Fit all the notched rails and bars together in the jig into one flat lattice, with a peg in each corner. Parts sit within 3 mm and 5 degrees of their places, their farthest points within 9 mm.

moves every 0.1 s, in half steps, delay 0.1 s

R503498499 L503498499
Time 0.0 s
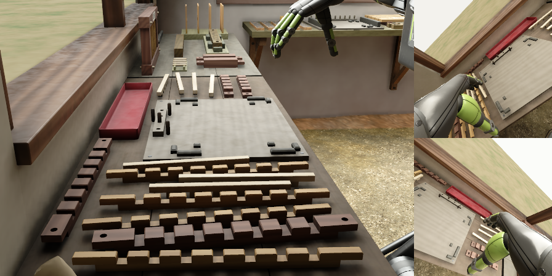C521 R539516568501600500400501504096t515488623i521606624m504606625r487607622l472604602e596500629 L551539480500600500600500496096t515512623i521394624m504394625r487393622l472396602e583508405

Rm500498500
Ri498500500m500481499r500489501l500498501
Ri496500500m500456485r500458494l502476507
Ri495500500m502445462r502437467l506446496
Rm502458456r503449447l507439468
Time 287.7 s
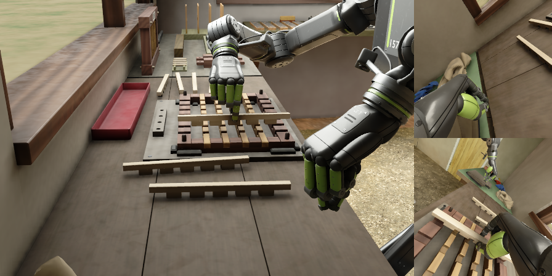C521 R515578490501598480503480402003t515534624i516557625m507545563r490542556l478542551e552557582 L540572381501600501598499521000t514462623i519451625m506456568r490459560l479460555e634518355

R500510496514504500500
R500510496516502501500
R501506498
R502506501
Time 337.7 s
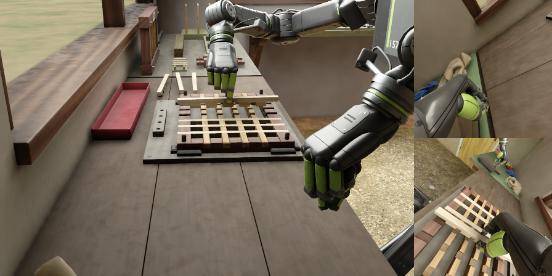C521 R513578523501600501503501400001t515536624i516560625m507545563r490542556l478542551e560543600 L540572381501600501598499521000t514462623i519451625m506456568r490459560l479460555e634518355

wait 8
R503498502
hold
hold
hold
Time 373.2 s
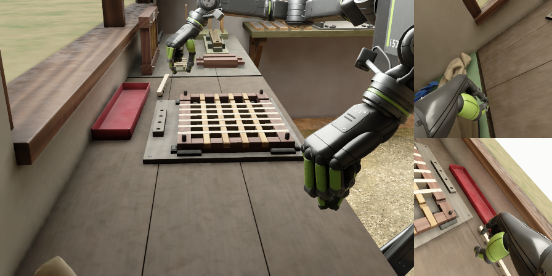C521 R478574597500600500411500455019t515523624i515570625m507543574r490541566l479539559e573533612 L540572381501600501598499521000t514462623i519451625m506456568r490459560l479460555e634518355

R462498561500538500500
R463498559502536501500
R466504554502534501500
R469512549502532501500
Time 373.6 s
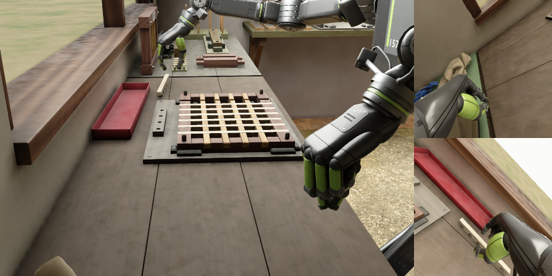C521 R469575610501600500402500481019t515523624i515570625m507543574r490541566l479539559e566534607 L540572381501600501598499521000t514462623i519451625m506456568r490459560l479460555e634518355

R475524541502526501500
R480532532502520501500
R487532520502512501500
R496526507
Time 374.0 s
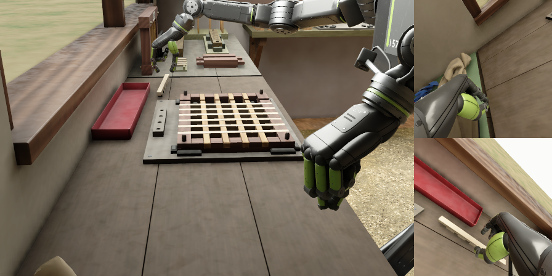C521 R463580620500600500400500501019t515523624i515570625m507543574r490541566l479539559e560535602 L540572381501600501598499521000t514462623i519451625m506456568r490459560l479460555e634518355

R501514503
R503504499500500500500
hold
R501496498
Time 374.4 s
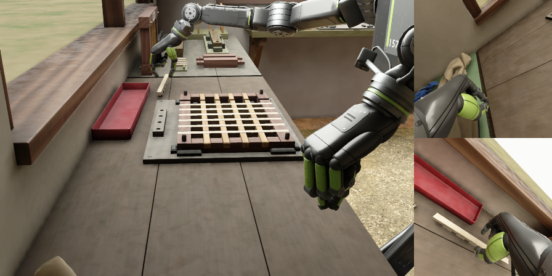C521 R462584621500600500400500503019t515523624i515570625m507543574r490541566l479539559e558537601 L540572381501600501598499521000t514462623i519451625m506456568r490459560l479460555e634518355

hold
hold
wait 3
R504496498
hold
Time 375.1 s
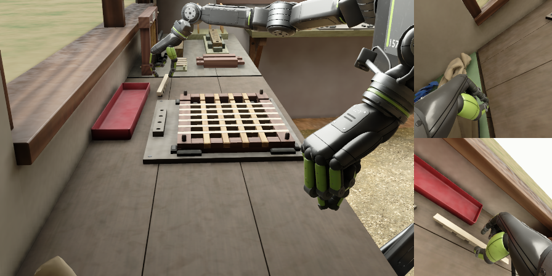C521 R462584621500600500400500502019t515523624i515570625m507543574r490541566l479539559e558537601 L540572381501600501598499521000t514462623i519451625m506456568r490459560l479460555e634518355

hold
hold
R501512498t500504500i500497500
R501524498502502501500
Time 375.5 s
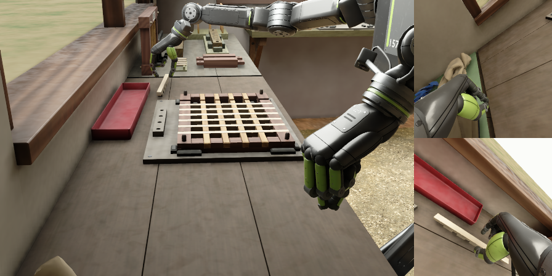C521 R462584621500600500400500503019t515523624i515570625m507543574r490541566l479539559e559537601 L540572381501600501598499521000t514462623i519451625m506456568r490459560l479460555e634518355

R501530498i500497500
R503526499t500503500i500497500
R503516499t500508498i501492498r500500499
R502508501t500502500i500498500r500499500
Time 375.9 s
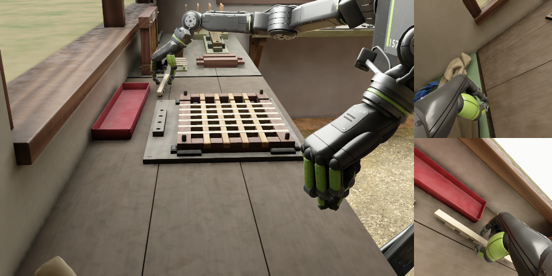C521 R462590620500600501400500503012t515528624i515566625m507543574r490541566l479539559e559539600 L540572381501600501598499521000t514462623i519451625m506456568r490459560l479460555e634518355

Rt500509498i501491498m500500499r500500499l500500499
Rt502518494i503482494m500500497r500500497l500500498
Rt503525491i504476490l501500497
Rt499494502i498506502m500500502r500500501l500500501
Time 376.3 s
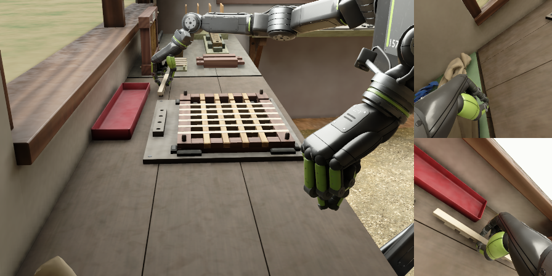C521 R462591621500600501400500503001t516535622i517559624m507543572r490540564l479539558e558540600 L540572381501600501598499521000t514462623i519451625m506456568r490459560l479460555e634518355

Rt499492502i498508502
Rt499496501i497505501
Rt500506499i500495499m500500499
Rt501513497i501488497m500500497r500500497l501500497
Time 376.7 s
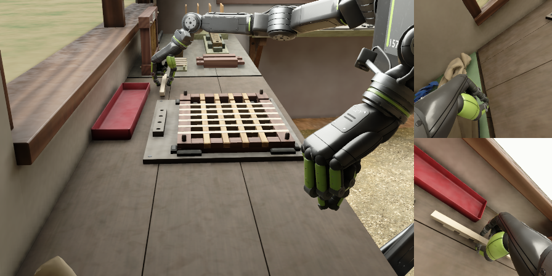C521 R462591620500600501400500503009t515530624i515564625m507543574r490540565l479539559e558540600 L540572381501600501598499521000t514462623i519451625m506456568r490459560l479460555e634518355

Rt500504500i500496500m499500500r500500501l500500501
Rt500499500i500501500r500500501l500500501
Rt501504499i501496499m500500501r500500501l500501500
Rt501509497i501491497m500500497r500500497l501500497
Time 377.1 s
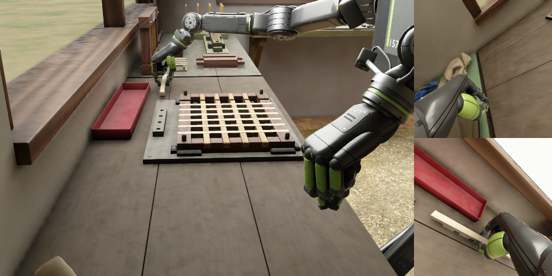C521 R462591620500600501400500503004t515534624i516561625m506543574r490540566l479539559e558540600 L540572381501600501598499521000t514462623i519451625m506456568r490459560l479460555e634518355

Rt501511497i501490497l501500497
R503496499i501490497m500500497r500500497l501500497
R503484499m500500497r500500497 Li500498500
R503468499t501510497i502490497m500500497l500500498
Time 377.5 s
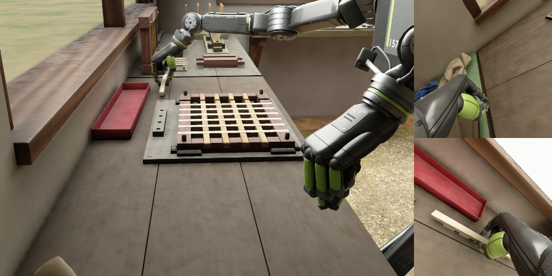C521 R462591620500600501400500503001t515535623i516560625m506543570r491540562l479539556e559540600 L540572381501600501598499521000t514462623i519451625m506456568r490459560l479460555e634518355

R504444498m500500497r500500497l500500498e506476513
R507428493499496502500m500500497l500500498e510470518
R517426480499486502500m500500497r500501497l500501498
R529440464500474500500
